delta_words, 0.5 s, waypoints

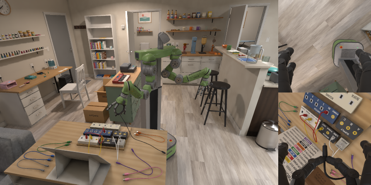R -213 701 1100, -43 88 -20, 80 47 37, 126, tips 18 -83 142, 18 82 143, -18 10 144, -18 -8 144. L 720 785 1616, 0 100 0, -79 0 -61, 126, tips 18 74 147, 18 -74 147, -18 -74 147, -18 74 147. Base. Camera 1775, -2 43 90, 100 4 0

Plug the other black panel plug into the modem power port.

R left 57 up 9 near 36 tipnear 21 cw 14 tipright 24t500500500i500500500m500488494r500512494 L left 1 B500500500
